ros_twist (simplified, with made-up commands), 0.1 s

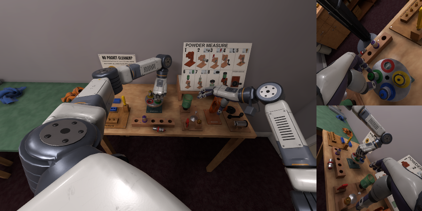R 578 149 1056, -1 34 -94, -1 94 34, 96, tips 15 -12 123, 21 106 124, 4 106 125, -13 107 122, -28 104 102. L 540 440 944, 18 9 -98, 86 47 20, 14, tips 16 -27 125, 16 -66 126, 7 -45 63, -10 -43 56, -22 -42 51. Base. Head 42 47. Camera 110 54 1485, 51 46 -73, 67 -74 0

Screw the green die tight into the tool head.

right_twist: {linear: {x: 0.000, y: 0.000, z: 0.000}, angular: {x: 0.00, y: 0.00, z: 0.00}}
right_gripper: {position: 0.096}
right_thumb: {thumb_x: 0.000, thumb_y: 0.000, thumb_z: 0.000}
right_index: {index_x: 0.000, index_y: 0.000, index_z: 0.000}
right_middle: {middle_x: 0.000, middle_y: 0.000, middle_z: 0.000}
right_ring: {ring_x: 0.000, ring_y: 0.000, ring_z: 0.000}
right_little: {little_x: 0.000, little_y: 0.000, little_z: 0.000}
left_twist: {linear: {x: 0.001, y: 0.000, z: 0.006}, angular: {x: 0.00, y: 0.00, z: 1.97}}
left_gripper: {position: 0.016}
left_thumb: {thumb_x: 0.000, thumb_y: 0.000, thumb_z: 0.000}
left_index: {index_x: 0.000, index_y: 0.000, index_z: 0.000}
left_middle: {middle_x: 0.000, middle_y: 0.000, middle_z: 0.000}
left_ring: {ring_x: 0.000, ring_y: 0.000, ring_z: 0.000}
left_little: {little_x: 0.000, little_y: 0.000, little_z: 0.000}
cmd_vel: {linear: {x: 0.000, y: 0.000}, angular: {z: 0.00}}
head: {pan: 0.00, tilt: 0.00}
